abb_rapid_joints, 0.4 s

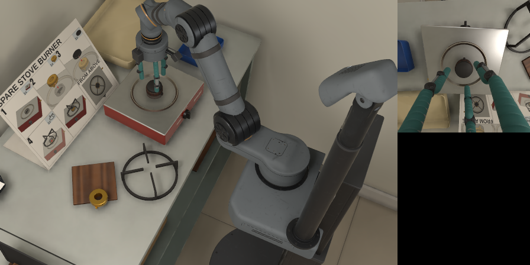R joints 6 22 36 93 -16 61 -83, 571 -195 155, -1 1 -100, -64 77 1, 70. Torso joints 799. Base. Camera 3 835 1608, 20 -52 -83, -91 -41 4
MoveAbsJ [5.5,21.5,35.9,92.8,-16.3,60.8,-82.9], vmax, fine, tool0;
g_MoveTo 70.3;
Set_torso [799.4];
Set_base [0.0,0.0,0.0];

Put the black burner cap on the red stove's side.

MoveAbsJ [4.8,22.3,37.7,94.6,-14.9,56.2,-81.5], vmax, fine, tool0;
